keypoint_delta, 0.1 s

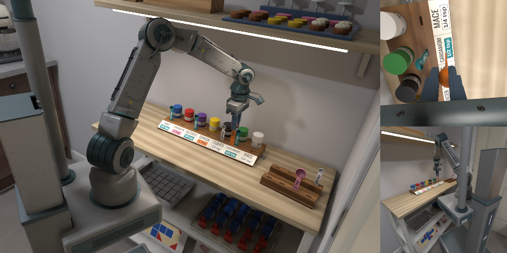R 218 556 973, 2 100 0, -58 1 -81, 13. Base. Camera 1544, 3 50 86, 100 -6 0

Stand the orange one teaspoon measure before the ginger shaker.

R454499537492500490508500511 B500500500
